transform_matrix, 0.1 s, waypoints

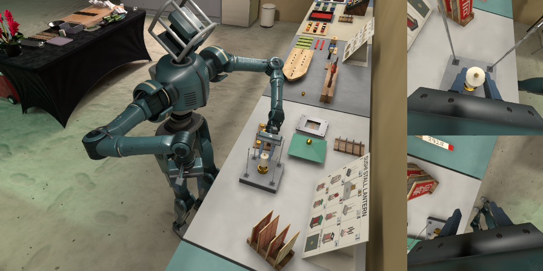R 401 -388 324, -1 0 -100, -70 -71 0, 66. L 462 71 133, 17 -69 -71, -97 -24 0, 37. Base. Camera 843 -791 1086, -50 56 -66, 77 64 -4
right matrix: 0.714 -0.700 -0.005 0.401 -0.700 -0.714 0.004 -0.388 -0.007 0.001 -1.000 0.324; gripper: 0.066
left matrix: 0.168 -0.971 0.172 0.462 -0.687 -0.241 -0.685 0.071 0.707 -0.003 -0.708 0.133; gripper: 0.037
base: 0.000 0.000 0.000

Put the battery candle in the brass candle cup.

right matrix: 0.714 -0.700 -0.005 0.400 -0.700 -0.714 0.004 -0.388 -0.007 0.001 -1.000 0.324
left matrix: 0.169 -0.971 0.172 0.463 -0.687 -0.241 -0.686 0.071 0.707 -0.002 -0.707 0.118; gripper: 0.028
base: 0.000 -0.001 -0.001
